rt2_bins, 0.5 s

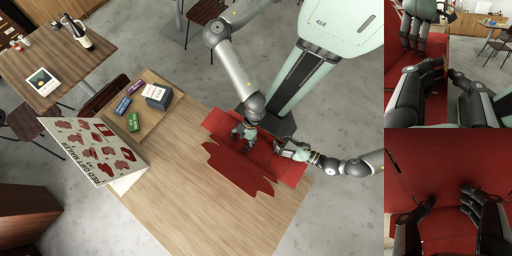R 543 -34 24, 25 10 -96, -6 99 9, 50, tips 0 -34 145, 23 33 146, 0 33 146, -23 33 146. L 432 101 40, 3 -96 -27, -100 -3 1, 3, tips 0 7 142, 23 -16 145, 0 -14 145, -23 -12 144. Base. Camera 865 -19 894, -24 -28 -93, -64 77 -6

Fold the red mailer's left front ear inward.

0 128 128 128 128 128 128 144 128 128 128 128 128 128 128 128 128 128 128 128 128 128 128 127 128 128 251 128 137 132 128 122 130 128 124 129 128 125 129 128 128 128
